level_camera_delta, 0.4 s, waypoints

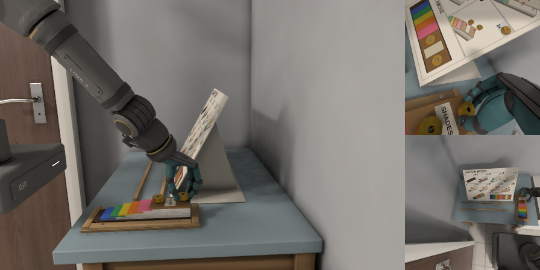R -50 264 634, -1 100 0, 84 0 54, 18, tips 12 23 104, 20 53 105, 6 54 105. Base. Camera 1101, -1 20 98, 100 3 0

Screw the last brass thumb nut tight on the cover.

R501499498499611499485t503515496i499494498m500493497 B500499500
